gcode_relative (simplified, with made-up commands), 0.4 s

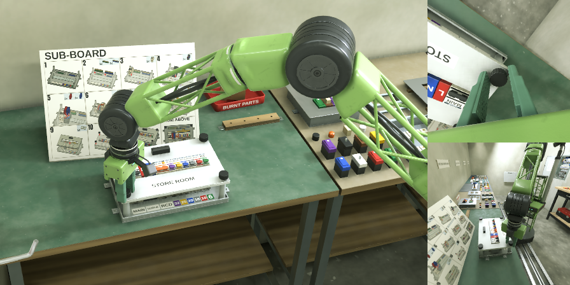R 944 305 76, 0 0 -100, -16 99 0, 31. Base. Camera 176 1213 1165, 40 -68 -61, -84 -54 5

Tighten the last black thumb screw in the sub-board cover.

G91 G1 X0.0 Y0.0 Z0.0 A0.0 B0.0 C-21.2 S7.8
